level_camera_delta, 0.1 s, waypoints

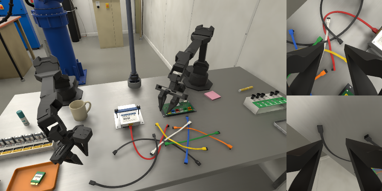R -229 549 342, 38 92 -9, 23 0 97, 36. L 95 492 548, -32 83 -46, -79 5 62, 32. Camera 646, 0 60 80, 100 1 0

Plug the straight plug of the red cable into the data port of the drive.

R491481516495503496499 L499501499501500500499
